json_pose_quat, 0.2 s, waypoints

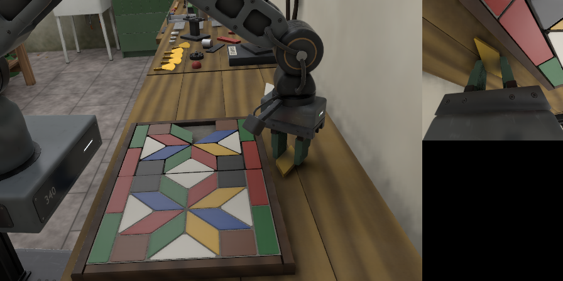R 603 39 12, 0 0 -100, -87 50 0, 30. Camera 541 -528 365, -12 86 -50, 99 10 -6
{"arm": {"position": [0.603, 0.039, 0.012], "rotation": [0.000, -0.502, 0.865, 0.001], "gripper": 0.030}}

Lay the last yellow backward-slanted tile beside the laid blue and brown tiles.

{"arm": {"position": [0.603, 0.039, 0.017], "gripper": 0.023}}
